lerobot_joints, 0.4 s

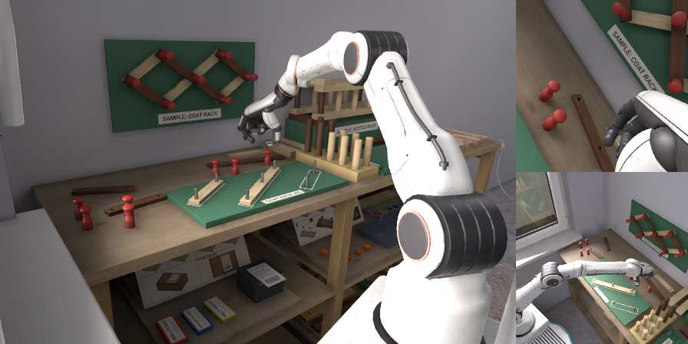R joints 37 43 61 15 52 -78, 748 -410 91, 5 -17 -98, 99 15 2, 21, tips 24 37 155, 24 97 156, 9 62 105, -14 57 94, -30 55 84. Torso joints 371. Base. Camera -38 579 444, 59 -74 -34, -77 -63 3
{"j1.pos": 36.7, "j2.pos": 43.4, "j3.pos": 60.5, "j4.pos": 15.3, "j5.pos": 52.5, "j6.pos": -77.6, "grip.pos": 16, "thumb_x.pos": 23.8, "thumb_y.pos": 36.7, "thumb_z.pos": 154.7, "index_x.pos": 23.8, "index_y.pos": 97.0, "index_z.pos": 156.1, "middle_x.pos": 9.1, "middle_y.pos": 61.7, "middle_z.pos": 105.1, "ring_x.pos": -13.9, "ring_y.pos": 57.1, "ring_z.pos": 93.9, "little_x.pos": -30.0, "little_y.pos": 55.2, "little_z.pos": 84.3, "t1.pos": 370.8, "forward.pos": 0.0, "left.pos": 0.0, "turn_left.pos": 0.0}

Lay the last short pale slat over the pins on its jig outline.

{"j1.pos": 36.7, "j2.pos": 43.4, "j3.pos": 60.7, "j4.pos": 15.5, "j5.pos": 52.2, "j6.pos": -77.7, "grip.pos": 14, "thumb_x.pos": 41.8, "thumb_y.pos": 45.7, "thumb_z.pos": 157.6, "index_x.pos": 23.8, "index_y.pos": 108.0, "index_z.pos": 160.1, "middle_x.pos": 8.1, "middle_y.pos": 61.7, "middle_z.pos": 113.1, "ring_x.pos": -13.9, "ring_y.pos": 57.1, "ring_z.pos": 95.9, "little_x.pos": -29.6, "little_y.pos": 55.1, "little_z.pos": 84.2, "t1.pos": 370.8, "forward.pos": 0.0, "left.pos": 0.0, "turn_left.pos": 0.0}
